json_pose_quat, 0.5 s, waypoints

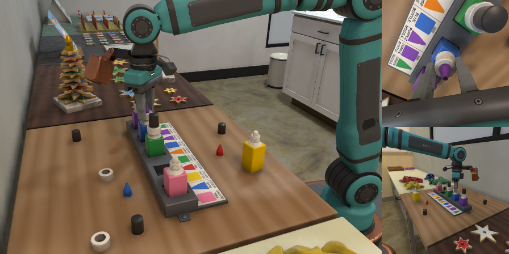R 734 30 108, 0 0 -100, 50 87 0, 32. Base. Camera 717 821 454, -11 -89 -44, -99 12 2
{"arm": {"position": [0.734, 0.030, 0.108], "rotation": [0.002, -0.258, -0.966, -0.001], "gripper": 0.032}, "base": [0.000, 0.000, 0.000]}

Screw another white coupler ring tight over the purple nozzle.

{"arm": {"position": [0.734, 0.032, 0.107], "rotation": [0.001, -0.755, -0.656, -0.001], "gripper": 0.022}}
